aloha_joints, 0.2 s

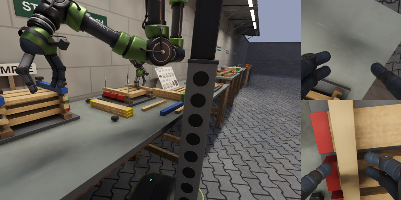R joints 20 -9 98 -38 -87 -92, 367 -391 94, 2 3 -100, 29 96 4, 47, tips 0 -36 146, 12 27 146, -12 28 146. L joints 40 -11 128 -31 -90 -133, 295 476 257, 0 0 -100, -8 100 0, 57, tips 0 37 145, 12 -37 147, -12 -36 147. Torso joints 816. Base. Camera -137 799 354, 31 -91 -28, -94 -34 4
[0.700, -0.198, 2.227, -0.550, -1.575, -2.322, 0.45, 0.000, 0.037, 0.145, 0.012, -0.037, 0.147, -0.012, -0.036, 0.147, 0.349, -0.154, 1.712, -0.661, -1.520, -1.603, 0.37, 0.000, -0.036, 0.146, 0.012, 0.027, 0.146, -0.012, 0.028, 0.146, 0.816, 0.000, 0.000, 0.000]

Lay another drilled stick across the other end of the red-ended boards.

[0.700, -0.198, 2.227, -0.550, -1.575, -2.322, 0.45, 0.000, 0.037, 0.145, 0.012, -0.036, 0.147, -0.012, -0.036, 0.146, 0.351, -0.153, 1.710, -0.657, -1.517, -1.604, 0.34, 0.000, -0.032, 0.146, 0.012, 0.028, 0.146, -0.012, 0.028, 0.146, 0.816, 0.000, 0.000, 0.000]
